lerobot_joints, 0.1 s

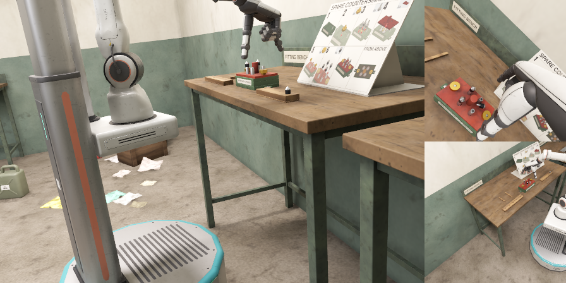R joints 35 -10 119 19 46 -62, 517 -206 993, 4 0 -100, 100 -7 4, 100, tips 22 -16 175, 21 148 176, 9 62 105, -14 57 94, -30 55 84. Torso joints 400. Base. Camera -375 -1227 1058, 50 82 -28, 83 -55 -11
{"j1.pos": 34.9, "j2.pos": -9.8, "j3.pos": 119.0, "j4.pos": 18.8, "j5.pos": 46.2, "j6.pos": -61.6, "grip.pos": 73, "thumb_x.pos": 21.8, "thumb_y.pos": -16.0, "thumb_z.pos": 175.1, "index_x.pos": 21.4, "index_y.pos": 148.1, "index_z.pos": 176.2, "middle_x.pos": 8.5, "middle_y.pos": 61.7, "middle_z.pos": 105.1, "ring_x.pos": -13.8, "ring_y.pos": 57.0, "ring_z.pos": 94.0, "little_x.pos": -30.5, "little_y.pos": 55.3, "little_z.pos": 84.5, "t1.pos": 400.3, "forward.pos": 0.0, "left.pos": 0.0, "turn_left.pos": 0.0}

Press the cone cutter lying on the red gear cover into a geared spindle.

{"j1.pos": 34.9, "j2.pos": -9.6, "j3.pos": 119.3, "j4.pos": 19.2, "j5.pos": 45.7, "j6.pos": -61.8, "grip.pos": 65, "thumb_x.pos": 21.8, "thumb_y.pos": -9.0, "thumb_z.pos": 177.1, "index_x.pos": 21.4, "index_y.pos": 135.1, "index_z.pos": 178.2, "middle_x.pos": 8.3, "middle_y.pos": 61.9, "middle_z.pos": 105.5, "ring_x.pos": -14.6, "ring_y.pos": 56.9, "ring_z.pos": 93.4, "little_x.pos": -30.3, "little_y.pos": 55.2, "little_z.pos": 84.6, "t1.pos": 400.3, "forward.pos": 0.0, "left.pos": 0.0, "turn_left.pos": 0.0}
